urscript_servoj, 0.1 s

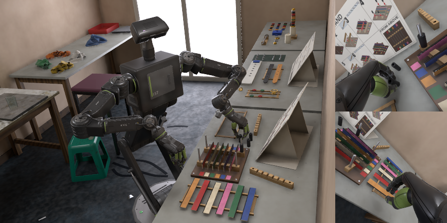R joints 73 65 -83 123 52 -56 35, 459 -214 139, 8 -9 -99, 87 50 2, 10, tips 15 35 125, 24 59 125, 6 59 125, -10 40 66, -21 39 59. L joints 48 56 -78 126 21 -92 100, 406 246 38, 0 1 -100, -86 -50 0, 10, tips 15 -34 125, 24 -60 125, 7 -59 126, -10 -40 62, -21 -40 55. Torso joints 419. Base. Camera 1526 -943 1051, -74 50 -45, 60 79 -13
servoj([1.2718, 1.1325, -1.4560, 2.1423, 0.9133, -0.9841, 0.6035]) # right
rq_move(230) # right
set_thumb([0.015, 0.035, 0.125]) # right
set_index([0.024, 0.059, 0.125]) # right
set_middle([0.006, 0.059, 0.125]) # right
set_ring([-0.010, 0.040, 0.066]) # right
set_little([-0.021, 0.039, 0.059]) # right
servoj([0.8379, 0.9766, -1.3560, 2.1974, 0.3749, -1.5971, 1.7483]) # left
rq_move(228) # left
set_thumb([0.015, -0.034, 0.125]) # left
set_index([0.024, -0.060, 0.125]) # left
set_middle([0.007, -0.059, 0.126]) # left
set_ring([-0.010, -0.040, 0.062]) # left
set_little([-0.021, -0.040, 0.055]) # left
set_torso([0.419])
set_base([0.000, 0.000, 0.0000])

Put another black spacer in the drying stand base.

rq_move(231) # right
set_thumb([0.014, 0.035, 0.125]) # right
servoj([0.8802, 0.9913, -1.3119, 2.2504, 0.4419, -1.6557, 1.7226]) # left
rq_move(255) # left
set_thumb([0.016, -0.044, 0.122]) # left
set_index([0.023, -0.056, 0.124]) # left
set_middle([0.006, -0.053, 0.124]) # left
set_ring([-0.010, -0.040, 0.059]) # left
set_little([-0.021, -0.040, 0.053]) # left
set_base([0.000, 0.000, -0.0002])
